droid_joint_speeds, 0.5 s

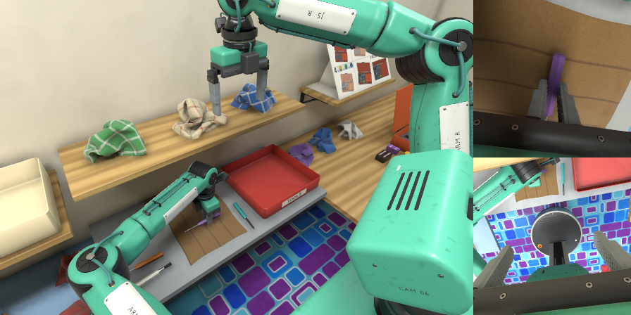R joints 155 9 -123 70 -27 102 -132, 500 -39 1345, 0 0 -100, 0 -100 0, 110. L joints 87 17 -90 85 88 -89 -24, 618 14 863, -2 0 -100, -100 2 2, 15. Torso joints 547. Base. Camera 65 281 1605, 64 -46 -61, -59 -81 -1

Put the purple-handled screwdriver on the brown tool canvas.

[0.00, 0.00, 0.00, 0.00, 0.00, 0.00, 0.00, 0.00, -0.01, -0.01, 0.00, -0.02, -0.01, 0.01, -0.01, 0.94, 0.000, 0.000, 0.000, 0.000]
